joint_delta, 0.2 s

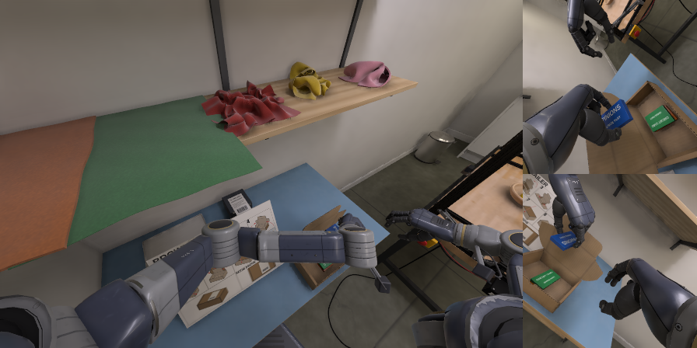R joints 103 51 -72 78 106 -81 -78, 390 -452 1049, 28 26 -93, 69 62 38, 36, tips 14 21 124, 23 72 125, 7 72 125, -10 40 66, -21 39 59. L joints -32 56 -66 72 12 -79 29, 376 -263 1034, 33 20 -92, -52 85 0, 26, tips 15 -18 124, 15 -73 126, 6 -45 63, -10 -43 56, -22 -42 51. Torso joints 729. Base. Head 0 45. Camera 113 -5 1593, 71 0 -71, 0 -100 0

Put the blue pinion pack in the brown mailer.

R500500500498501499499499t500500500m500500500r500500500l501500500 L521444500460496598507485t501485497i502516497m500500500r500500500l500500500 B500500500 E499500
